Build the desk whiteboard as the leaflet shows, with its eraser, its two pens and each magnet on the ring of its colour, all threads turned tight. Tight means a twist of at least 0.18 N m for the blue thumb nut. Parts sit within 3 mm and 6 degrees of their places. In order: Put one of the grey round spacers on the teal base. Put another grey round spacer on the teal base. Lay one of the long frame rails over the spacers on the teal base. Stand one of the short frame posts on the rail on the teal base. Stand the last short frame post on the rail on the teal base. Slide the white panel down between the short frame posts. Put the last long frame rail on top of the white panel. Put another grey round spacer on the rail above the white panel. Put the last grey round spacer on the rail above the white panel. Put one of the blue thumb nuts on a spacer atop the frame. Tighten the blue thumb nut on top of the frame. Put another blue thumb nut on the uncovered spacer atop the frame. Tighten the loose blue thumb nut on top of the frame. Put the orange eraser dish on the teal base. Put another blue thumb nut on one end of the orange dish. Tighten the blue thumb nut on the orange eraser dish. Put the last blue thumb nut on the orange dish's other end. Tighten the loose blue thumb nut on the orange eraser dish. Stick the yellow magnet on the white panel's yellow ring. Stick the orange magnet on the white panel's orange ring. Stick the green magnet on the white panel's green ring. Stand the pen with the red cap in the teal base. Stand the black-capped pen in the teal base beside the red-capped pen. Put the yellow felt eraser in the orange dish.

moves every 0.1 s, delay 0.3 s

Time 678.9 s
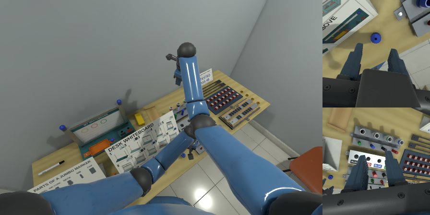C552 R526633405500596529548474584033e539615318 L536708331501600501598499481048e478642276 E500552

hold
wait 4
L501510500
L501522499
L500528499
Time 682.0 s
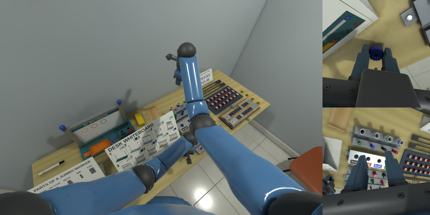C552 R526633405500596529548474584033e539615318 L536722330500600500598500481026e480640278 E500552

L507465540507495488500
L506463542508495487500
L505462542508496488500
L503461540508498489500
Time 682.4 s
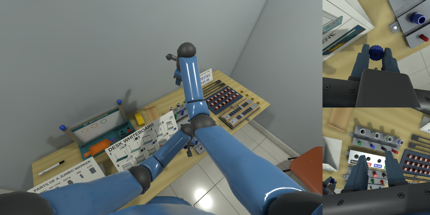C552 R526633405500596530548474584033e539615318 L538708340511599506599490487026e477642278 E500552

L500459539508499490500
L496459537508499491500
L493459536508499492500
L489458535508500494500
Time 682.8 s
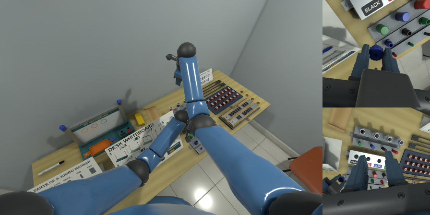C552 R526633405500596529548474584033e539615318 L540692358528594519596473490026e475640284 E500552

L484459534508500496500
L478461532509500497500
L471465529508501499500
L464470526506501502500
